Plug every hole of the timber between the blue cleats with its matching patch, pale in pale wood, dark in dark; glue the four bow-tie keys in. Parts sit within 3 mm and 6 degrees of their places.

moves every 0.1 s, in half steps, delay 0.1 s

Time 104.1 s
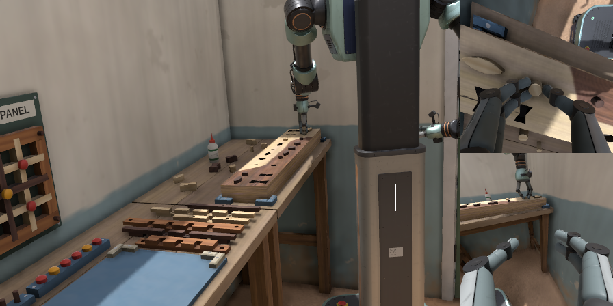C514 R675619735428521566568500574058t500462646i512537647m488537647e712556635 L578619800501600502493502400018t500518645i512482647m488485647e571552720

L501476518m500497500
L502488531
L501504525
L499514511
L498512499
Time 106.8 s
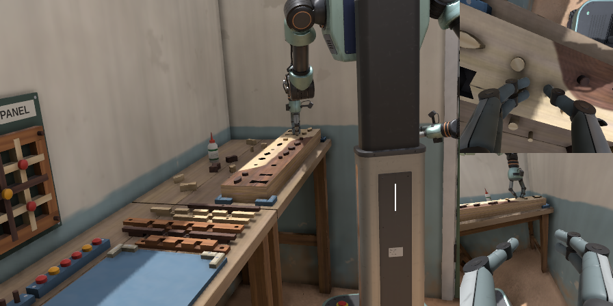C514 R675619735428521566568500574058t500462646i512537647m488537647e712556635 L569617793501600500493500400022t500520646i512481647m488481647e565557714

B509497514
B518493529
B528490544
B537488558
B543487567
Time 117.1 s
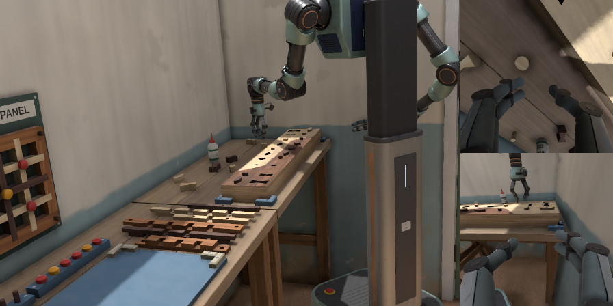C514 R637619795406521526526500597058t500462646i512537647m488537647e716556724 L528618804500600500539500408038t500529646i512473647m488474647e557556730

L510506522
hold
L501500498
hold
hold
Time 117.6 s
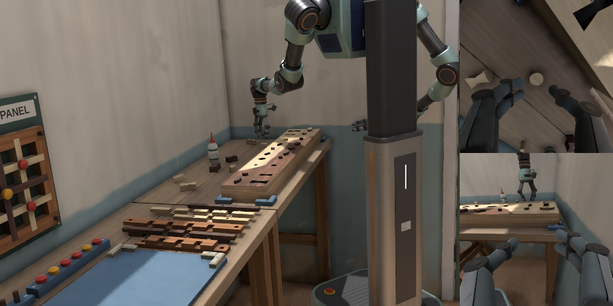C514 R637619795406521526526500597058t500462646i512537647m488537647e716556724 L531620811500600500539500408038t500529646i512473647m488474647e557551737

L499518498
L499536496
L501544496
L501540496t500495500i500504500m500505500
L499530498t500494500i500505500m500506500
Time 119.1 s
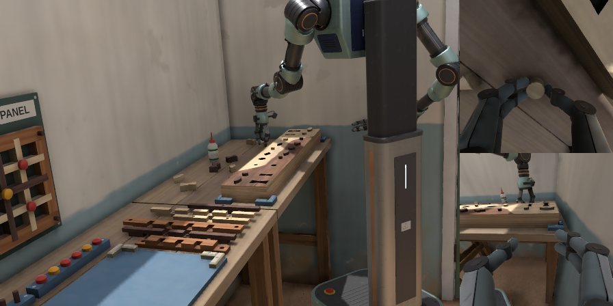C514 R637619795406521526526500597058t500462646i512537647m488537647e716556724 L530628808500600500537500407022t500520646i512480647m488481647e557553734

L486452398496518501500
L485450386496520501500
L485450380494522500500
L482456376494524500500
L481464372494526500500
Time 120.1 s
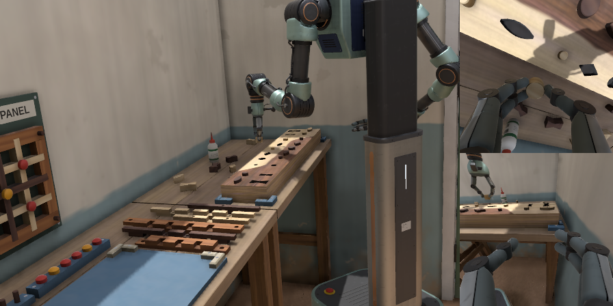C514 R637619795406521525526500597058t500462646i512537647m488537647e716556724 L522610749497600492499492400022t500520646i512480647m488481647e556570683

L480500368494524500500
L481500372494522500500
L485498386495522497500
L489498406495518497500
L493498436498512499500
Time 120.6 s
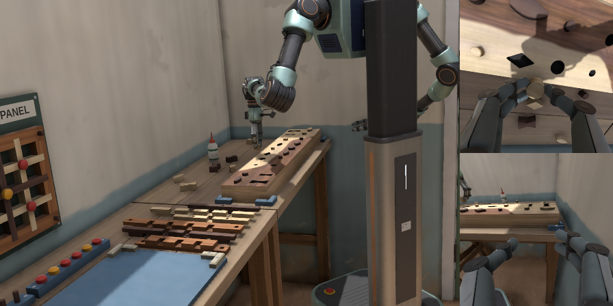C514 R637619795406521525526500597058t500462646i512537647m488537647e716556724 L518610716496599488477488403022t500520646i512480647m488481647e533551645

L496500464498508499500
L498500486
hold
L500498500
hold
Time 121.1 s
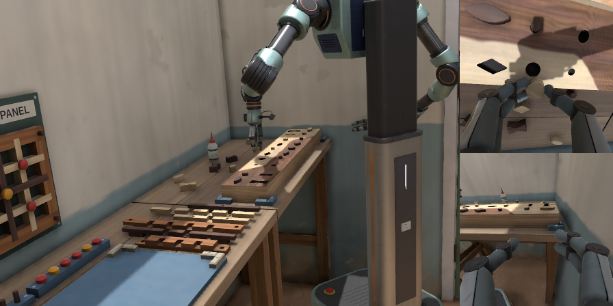C514 R637619795406521526526500597058t500462646i512537647m488537647e716556724 L517611707496599487471486405022t500520646i512480647m488481647e522536637

hold
L511504495
L523510492502500501500
L528514490
L523514494
L513512496
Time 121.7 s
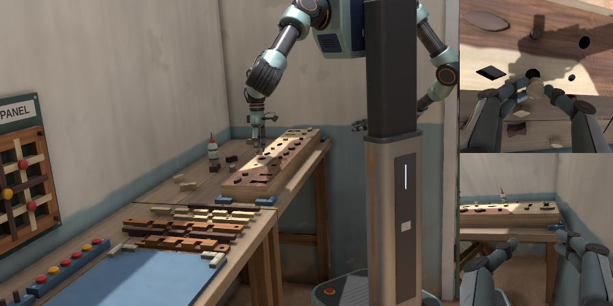C514 R637619795406521526526500597058t500462646i512537647m488537647e716556724 L520612705496599488471487405022t500520646i512480647m488481647e527539635

L506512498
L500512500
L498512501
L501508502i500505498
L504502505
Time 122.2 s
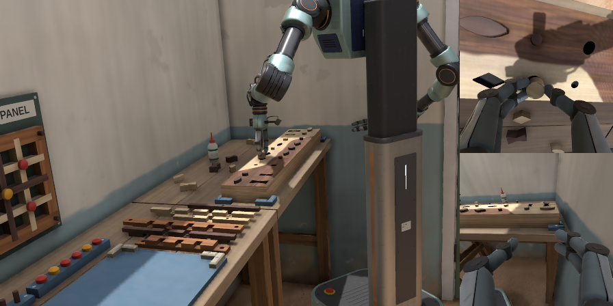C514 R637619795406521526526500597058t500462646i512537647m488537647e716556724 L522616705496599488471487405022t500520646i512480647m488481647e533543635

L502500506504500499500
L501502502510500497500
L497506497517500495500
L498508492523500494500
L498508494
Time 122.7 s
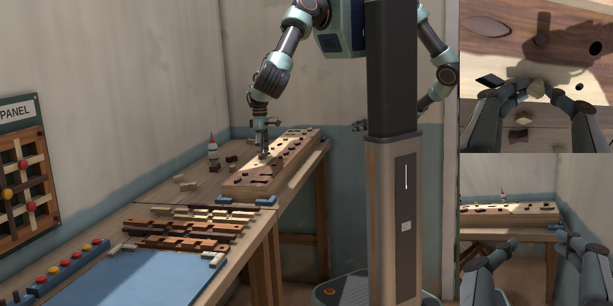C514 R637619795406521526526500597058t500462646i512537647m488537647e716556724 L522617706497600494471494405022t500520646i512481646m488481647e529538633

L499506496
L499504498502500499500
hold
hold
L500500500
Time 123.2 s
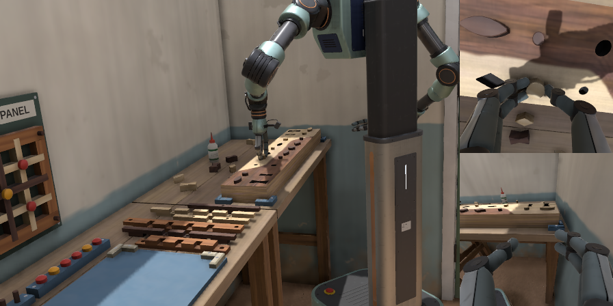C514 R637619795406521526526500597058t500462646i512537647m488537647e716556724 L522618705500600502471501404022t500520646i512481646m488481647e523530631

hold
hold
L500502500t500495498i500503499m500504499
Lt500498500i500501500m500501500
L500500500t500501500i500499500m500499500
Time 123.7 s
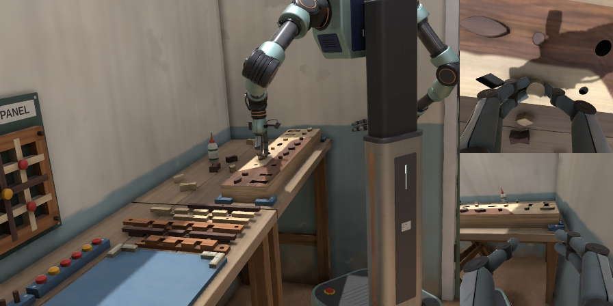C514 R637619795406521526526500597058t500462646i512537647m488537647e716556724 L522619705500600501471501404023t500520646i512481646m488481647e523531631

L500496500t500502500i500498500m500498500
L501484502t500504500i500497500m500497500
L502474508t500504500i500496500m500496500
L507478525i500497500
L511488540i500499500
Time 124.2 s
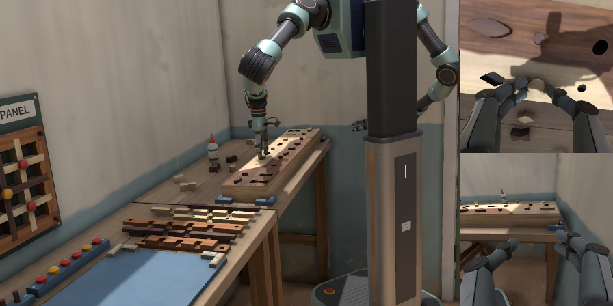C514 R637619795406521526526500597058t500462646i512537647m488537647e716556724 L522616705499600501471501404029t500524646i512478646m488477647e520528631

L511504532m500500499
L506516515
L502514501
hold
L499508498
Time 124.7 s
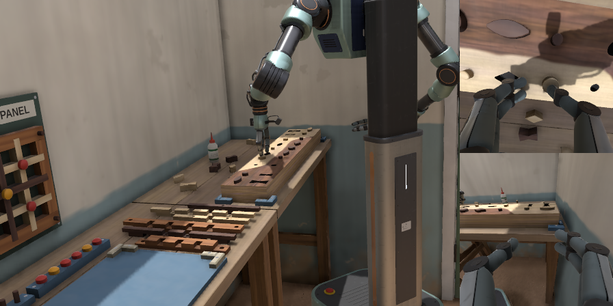C514 R637619795406521526526500597058t500462646i512537647m488537647e716556724 L524616711499600501470501404032t500525646i512476646m488476646e530540634

hold
L500506500502498499500t500503500i500497500m500497500
L496500501502496499500t500504500
L490492503502490499500
L475486509502474499500
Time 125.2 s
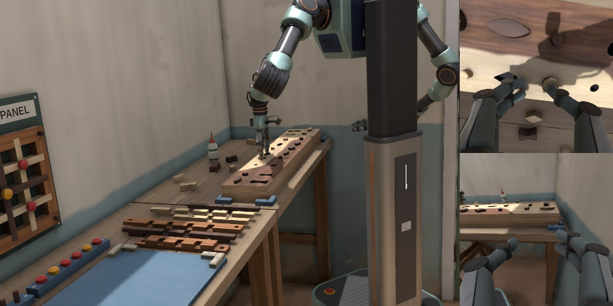C514 R637619795406521526526500597058t500462646i512537647m488537647e716556724 L523616711499600501472501404036t500527645i512474647m488474646e529539634

L459482516499458498500
L439488521499442498500t500500501
L428496526500432500500t500499500
L423506528500426500500t500499500
L424514527500426500500
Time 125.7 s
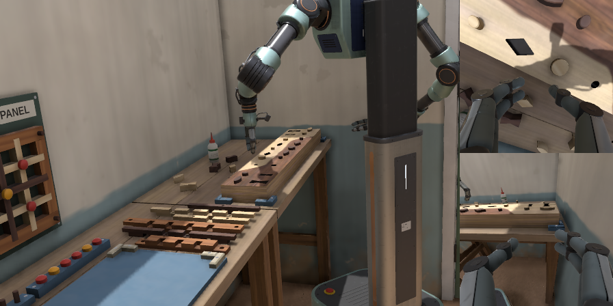C514 R637619795406521526526500597058t500462646i512537647m488537647e716556724 L511614716500600501511501401038t500528646i512474647m488474646e518535639

L430522525500430500500
L438526523500438500500
L455522517500452500500
L472514510500470500500
L487506504
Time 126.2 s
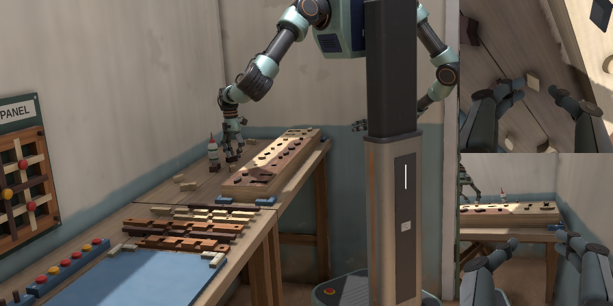C514 R637619795406521526526500597058t500462646i512537647m488537647e716556724 L494619722501600500564500423037t500528645i512474647m488474646e518543648

L496500501501496502500
L502498499
hold
hold
hold
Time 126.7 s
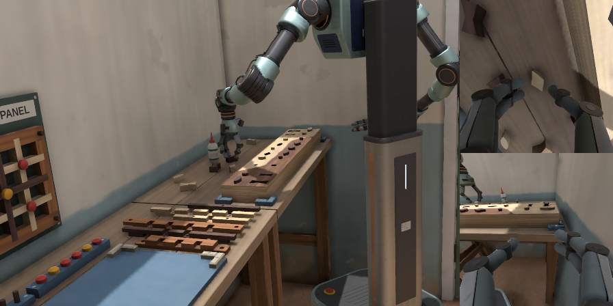C514 R637619795406521526526500597058t500462646i512537647m488537647e716556724 L493620723500600500569500427037t500528645i512474647m488474646e519544650

L502498499
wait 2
L504516499
L504536499
L504546499
L502542499500498500500t500496500i500504500m500504500
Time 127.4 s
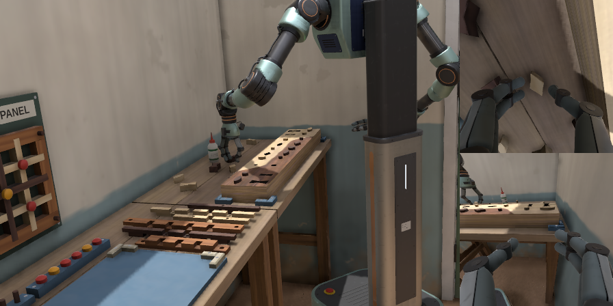C514 R637619795406521526526500597058t500462646i512537647m488537647e716556724 L493625722500600500568500427037t500528645i512474647m488474646e521547650

L501532498t500495500i500505500
L501520498t500495500m500505500
Lt500495500i500505500m500505500
Lt500495500i500505500m500504500
L500498500t500495500i500505500m500505500
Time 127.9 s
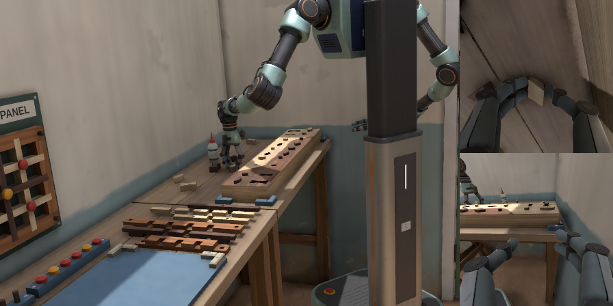C514 R637619795406521526526500597058t500462646i512537647m488537647e716556724 L493631722500600500569500428026t500522645i512479647m488479646e526552653

L502498499t500499500i500501500m500501500
L506488498498500501500t500496498i500502499m500503499
L512472497t500494498i500504499m500504499
L526444497496502501500
L545424496494504502500i500505498
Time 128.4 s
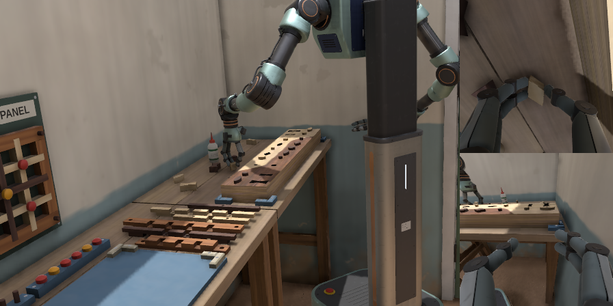C514 R637619795406521526526500597058t500462646i512537647m488537647e716556724 L495627722500600499569500428023t500520645i512480647m488480647e525551652

L567416494492504502500m500505498
L587426491490504503500
L596450488488504503500
L599472489487504504500
L581488492488504503500
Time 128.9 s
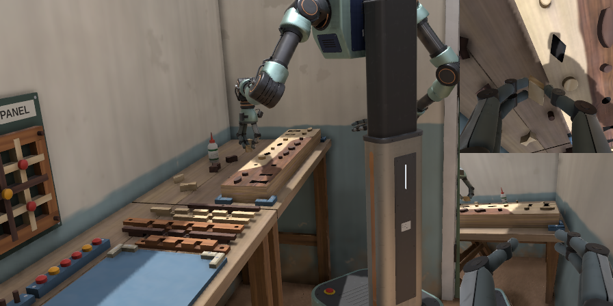C514 R637619795406521526526500597058t500462646i512537647m488537647e716556724 L514610720496600491566496425023t500520646i512481646m488481646e528549647

L555496495492504502500
L526500497
hold
hold
hold
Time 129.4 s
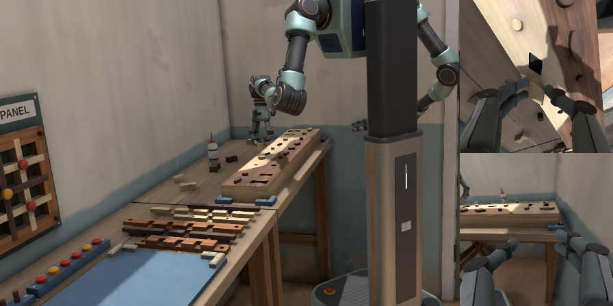C514 R637619795406521526526500597058t500462646i512537647m488537647e716556724 L524610719495599487565493424023t500520646i512481646m488481646e546559650

hold
L502498499
hold
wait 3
L499500498
L499502498
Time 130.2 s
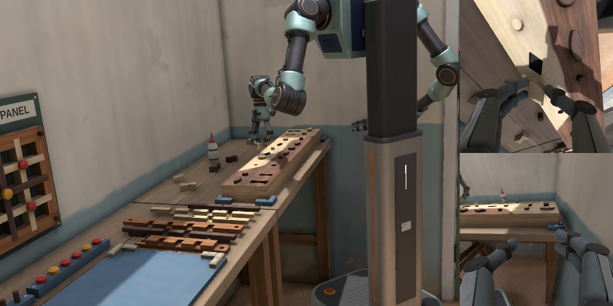C514 R637619795406521526526500597058t500462646i512537647m488537647e716556724 L524610719495599487565493424023t500520646i512481646m488481646e545559650

hold
L500500500
hold
hold
L516504512501500502500
L529512523
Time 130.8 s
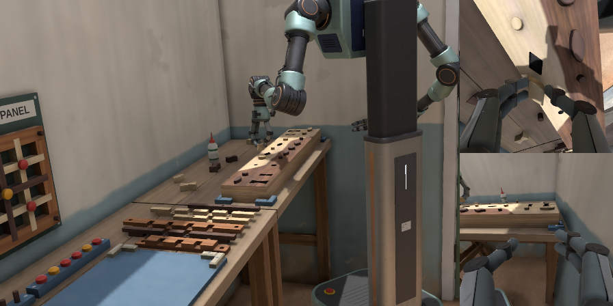C514 R637619795406521526526500597058t500462646i512537647m488537647e716556724 L524610719495599487565493424023t500520646i512481646m488481646e545559650

L535516528501500502500
L529516521
L516514512501500502500
L505512503
L498512499
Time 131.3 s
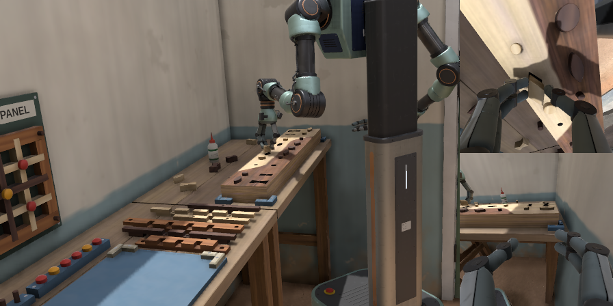C514 R637619795406521526526500597058t500462646i512537647m488537647e716556724 L530614724493599487565494424023t500520646i512481646m488481646e562566658

L499512498
L501508502
L503504503
L501502504506500498500
L500502500513500496500
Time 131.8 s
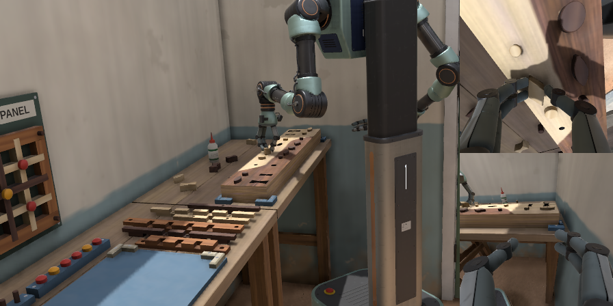C514 R637619795406521526526500597058t500462646i512537647m488537647e716556724 L530616725493599488565495424023t500520646i512481646m488481646e564566659

L496504495523500492500
L495506491528502488500t500493498i500503500m500503500
L496508493517500493500
L499510496500500500500
L502508501
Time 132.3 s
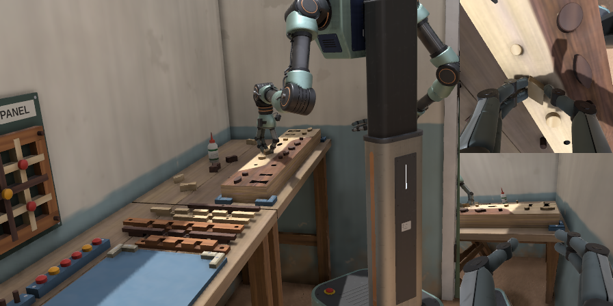C514 R637619795406521526526500597058t500462646i512537647m488537647e716556724 L530618724499600503565503424023t500520646i512480647m488480647e553559646

Li500505498m500505498
hold
hold
L499502498t500496499i500504499m500503499
Lt500499500i500501500m500501500
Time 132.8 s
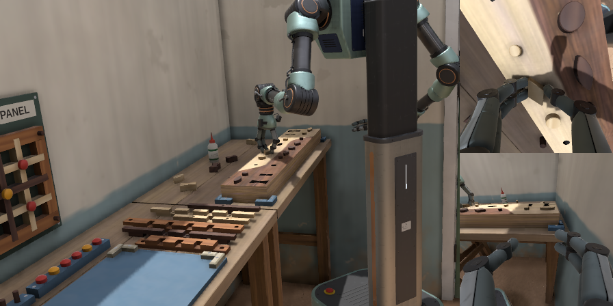C514 R637619795406521526526500597058t500462646i512537647m488537647e716556724 L530619724498600501564502424023t500519645i512480647m488480646e555560648

Lt500501500i500499500m500499500
L499496498t500503500i500498500m500498500
L501478496t500504500i500497500m500497500
L502460491i500497500m500497500
L510466476t500503500m500498500
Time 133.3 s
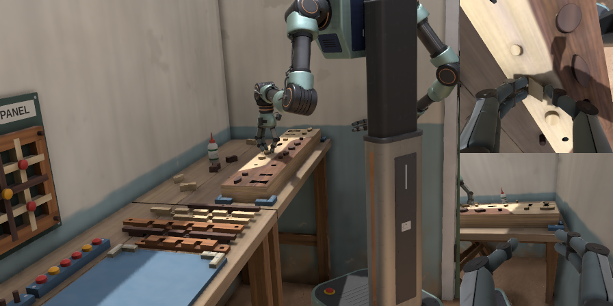C514 R637619795406521526526500597058t500462646i512537647m488537647e716556724 L530616724498600501564502424028t500523645i512477647m488477647e554560648

L517486462
L514514469
L505530488
L499526498i500501500
hold
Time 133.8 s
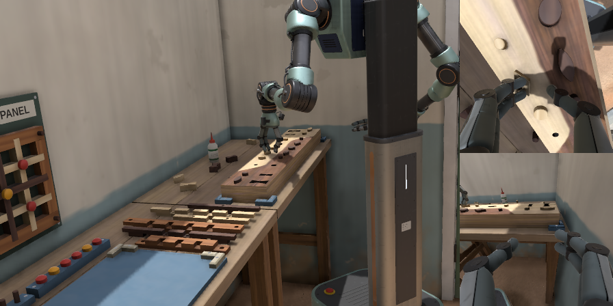C514 R637619795406521526526500597058t500462646i512537647m488537647e716556724 L533616719498600501564502424031t500525646i512477646m488477646e553556641

hold
Li500499501
L499506498i500498501
L494500500
L482492501
L450486506498498499500i500498501
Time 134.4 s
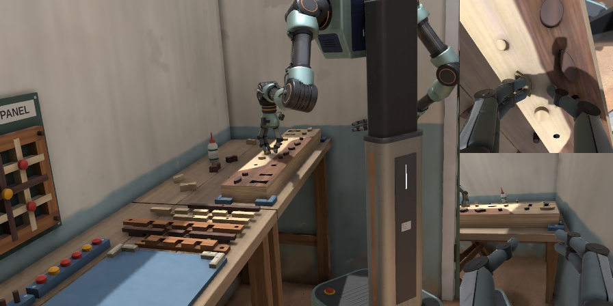C514 R637619795406521526526500597058t500462646i512537647m488537647e716556724 L532616719498600501564502424031t500525645i512477647m488477646e550555641

L419484508498496499500
L391488509499494498500i500500499
L372494510500492500500i500501500
L367498506500492500500
L369498499502494499500
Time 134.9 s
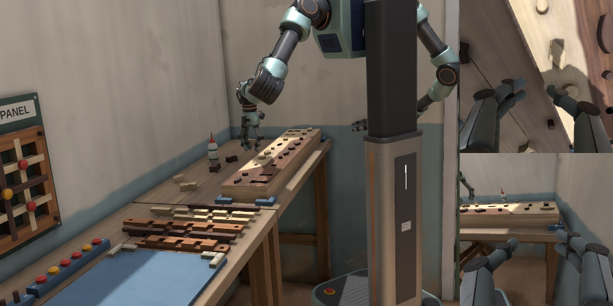C514 R637619795406521526526500597058t500462646i512537647m488537647e716556724 L507614721499600500568501427032t500525645i512476647m488476647e519541645

L365498492502494499500
L367498483500492500500
L368504472500492500500
L370510463500492500500
L375516454500494500500
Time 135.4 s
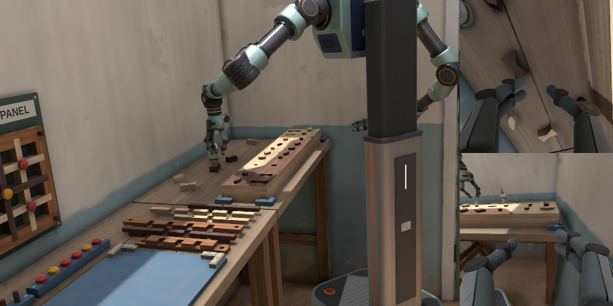C514 R637619795406521526526500597058t500462646i512537647m488537647e716556724 L476614718500600500572500431032t500525645i512477647m488476647e507532649

L382518448501494502500
L385520445501494502500
L396518448499494502500
L422514457498494501500
L450510470
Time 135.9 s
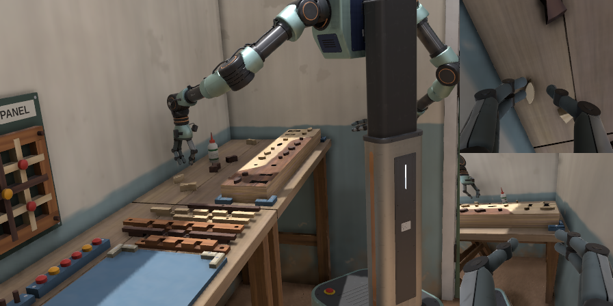C514 R637619795406521526526500597058t500462646i512537647m488537647e716556724 L443619704501600500576500436032t500525645i512477647m488476647e503535662

L479506485
hold
L501498498
hold
hold
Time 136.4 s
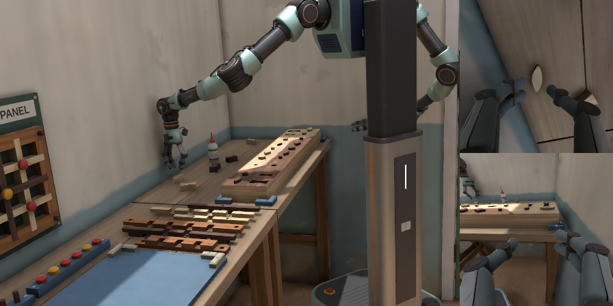C514 R637619795406521526526500597058t500462646i512537647m488537647e716556724 L438620701501600500577499436032t500525645i512477647m488476647e503535664

hold
hold
L504496499
hold
L504494499
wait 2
